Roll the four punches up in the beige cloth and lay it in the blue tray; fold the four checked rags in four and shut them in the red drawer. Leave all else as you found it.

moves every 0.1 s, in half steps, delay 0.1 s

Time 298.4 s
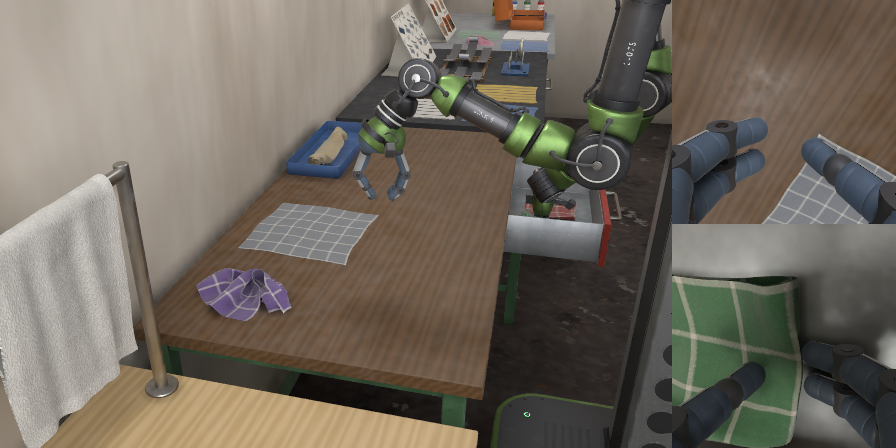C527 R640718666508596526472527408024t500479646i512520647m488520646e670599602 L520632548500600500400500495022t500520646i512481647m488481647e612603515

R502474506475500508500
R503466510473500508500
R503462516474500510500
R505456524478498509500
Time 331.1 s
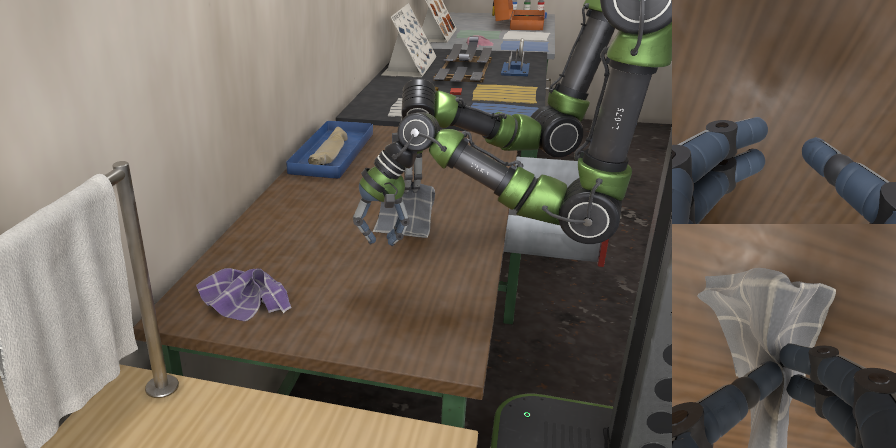C527 R541657616499600495508495400000t500491644i512506646m488508646e625625614 L520657548500600500400500495022t500521646i512481647m488481647e612629515

R535440546502484501500
R541446552502484501500
R545452558502484499500
R548464561502488499500
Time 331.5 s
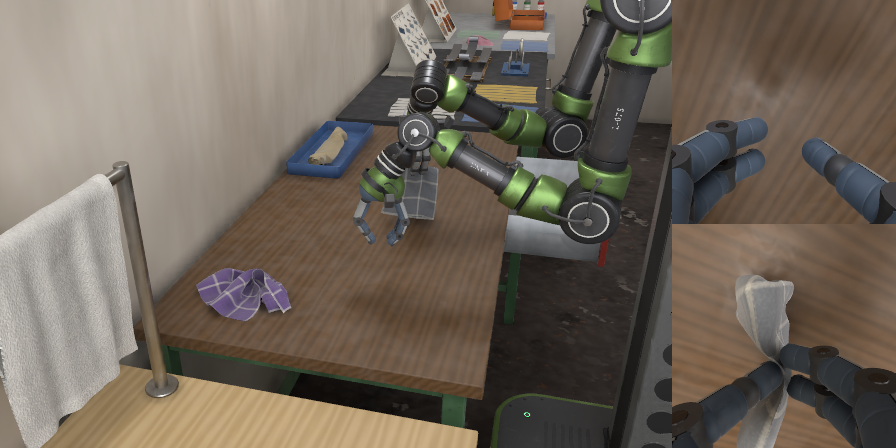C527 R546648622498600495517496402000t500491644i512506646m488508646e628626616 L520657548500600500400500495022t500521646i512481647m488481647e612629515

R550476562504494499500
R555486565504500499500
R561490569504504499500
R568492573502508499500
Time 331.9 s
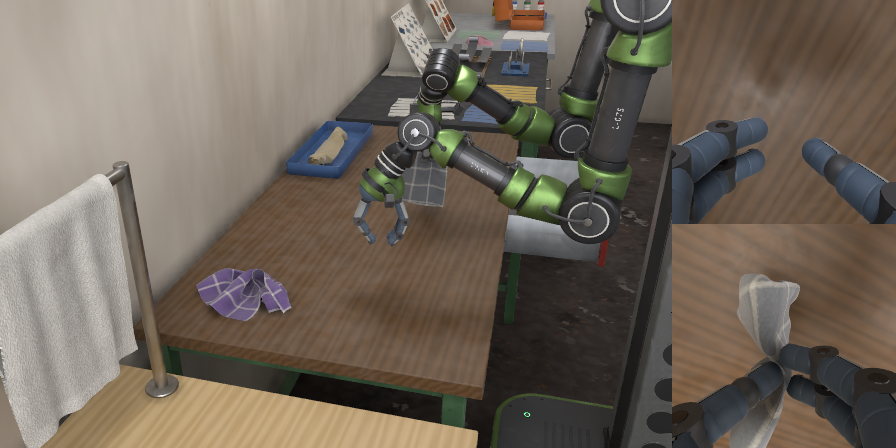C527 R554645632499600497520497402000t500491644i512506646m488508646e634628618 L520657548500600500400500495022t500521646i512481647m488481647e612629515

R573494576502508499500
R577496581502510499500
R581496582504510499500
R584498585504510499500
